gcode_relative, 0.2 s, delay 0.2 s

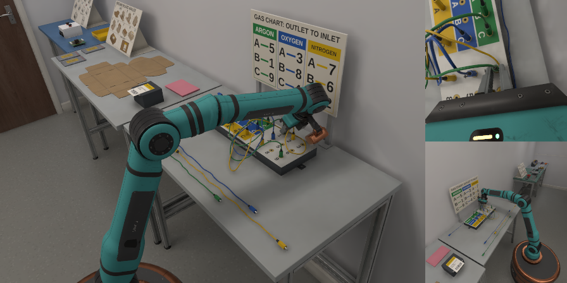R 833 19 942, -2 56 -83, 100 3 0, 15. Base. Camera 20 -823 1717, 41 71 -57, 83 -55 -8

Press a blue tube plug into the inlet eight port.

G91 G1 X-0.4 Y-0.3 Z1.5 A0.0 B0.0 C0.0 S26.3
